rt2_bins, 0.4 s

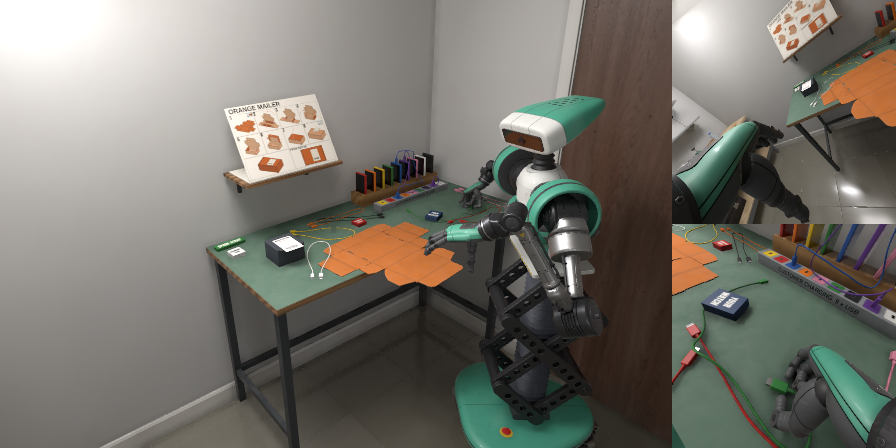R 106 -634 850, 2 45 -89, 85 -47 -21, 14, tips 17 26 106, 18 67 107, 6 44 74, -10 40 66, -22 39 60. L 370 342 1129, 24 -13 -96, -84 46 -27, 96, tips 15 12 123, 21 -106 124, 4 -106 125, -13 -107 122, -28 -104 102. Base. Camera 586 1488 1763, 7 -91 -42, -100 -6 -4

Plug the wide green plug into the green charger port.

0 129 129 128 123 118 127 247 128 134 126 129 123 126 128 128 126 128 128 126 128 129 126 128 128 128 128 128 128 0 128 128 128 128 128 128 128 128 128 128 128 128 128 128 128 128 128 128
